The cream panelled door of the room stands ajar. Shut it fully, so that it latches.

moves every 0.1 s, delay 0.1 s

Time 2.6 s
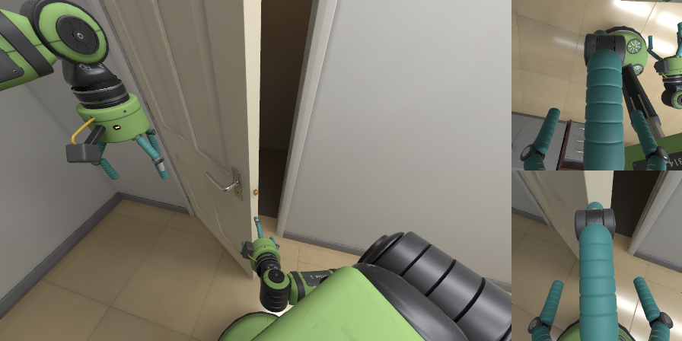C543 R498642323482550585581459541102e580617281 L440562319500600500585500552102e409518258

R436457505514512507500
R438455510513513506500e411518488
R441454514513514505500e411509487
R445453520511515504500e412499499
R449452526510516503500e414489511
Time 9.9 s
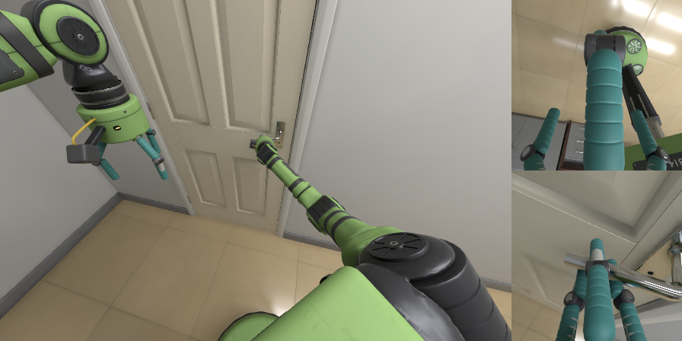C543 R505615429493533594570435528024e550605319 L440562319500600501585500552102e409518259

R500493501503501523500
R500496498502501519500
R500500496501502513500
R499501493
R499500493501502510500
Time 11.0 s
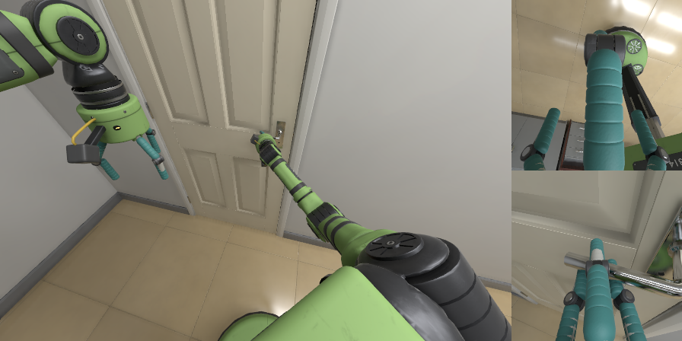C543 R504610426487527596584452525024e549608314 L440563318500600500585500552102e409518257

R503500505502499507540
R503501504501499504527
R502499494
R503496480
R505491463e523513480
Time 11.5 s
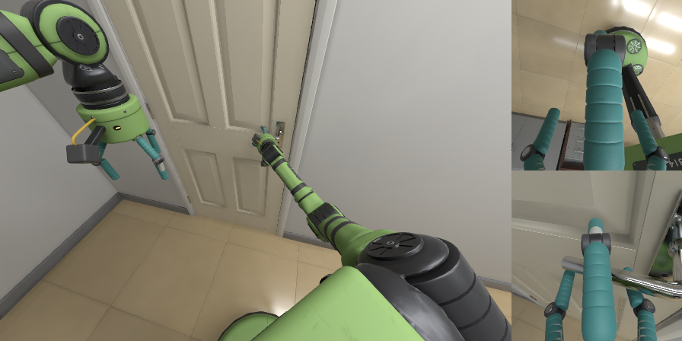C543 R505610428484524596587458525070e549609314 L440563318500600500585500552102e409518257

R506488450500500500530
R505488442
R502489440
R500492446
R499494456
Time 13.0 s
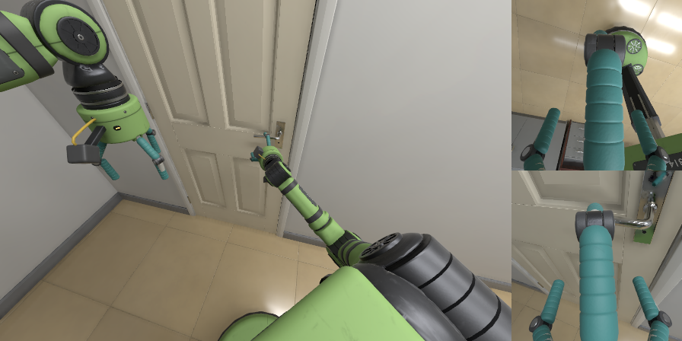C543 R506604398484524596587459525100e562618298 L440563319500600500585500552102e409518257

hold
hold
hold
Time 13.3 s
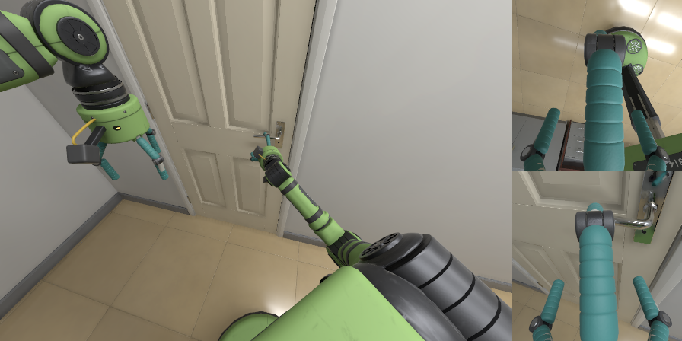C543 R507604398484524596587459525100e562618298 L440563319500600500585500552102e409518257

hold
hold
hold
hold
hold
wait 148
done
